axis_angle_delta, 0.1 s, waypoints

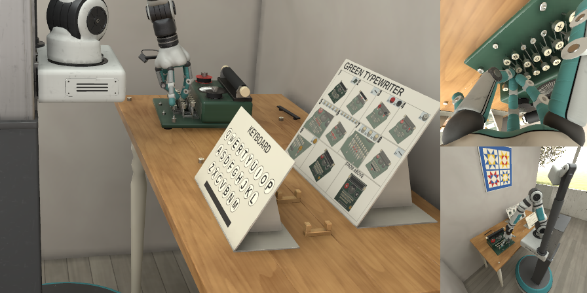R 369 221 85, 26 -2 -97, 96 -7 26, 5, tips 0 -10 147, 113 -37 129, 7 9 147, -7 8 147, -111 -36 131. Base. Camera -42 -1616 580, 27 91 -33, 96 -26 7

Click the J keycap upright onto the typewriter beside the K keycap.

position: 0.1 1.3 -1.0; rotation: -0.01 0.01 -1.00 11.1; gripper: 0.3; thumb: 0.0 0.0 0.0; index: 0.0 0.0 0.0; middle: -0.2 -0.2 -0.1; ring: 0.2 0.0 -0.1; little: -0.2 -0.1 -0.2
base: 0.0 0.0 0.0
